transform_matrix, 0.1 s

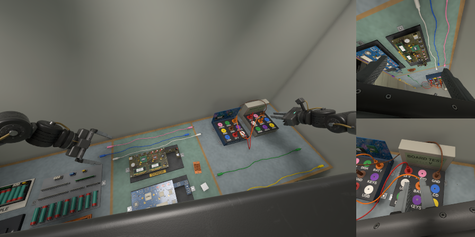R 517 -646 163, 69 25 -68, 47 -87 15, 18. L 420 290 204, 0 -57 -82, 90 -35 24, 110. Base. Head -9 53. Camera 124 -11 766, 60 -9 -80, -15 -99 0
right matrix: 0.557 0.469 0.685 0.517 0.424 -0.870 0.251 -0.646 0.714 0.151 -0.684 0.163; gripper: 0.018
left matrix: 0.426 0.905 -0.001 0.420 0.741 -0.349 -0.573 0.290 -0.519 0.243 -0.819 0.204; gripper: 0.110
base: 0.000 0.000 0.000
head: -0.148 0.921

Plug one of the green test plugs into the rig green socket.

right matrix: 0.299 0.725 0.621 0.497 0.733 -0.591 0.337 -0.626 0.611 0.354 -0.708 0.200; gripper: 0.021
left matrix: 0.426 0.905 0.000 0.420 0.741 -0.349 -0.573 0.290 -0.519 0.244 -0.819 0.204
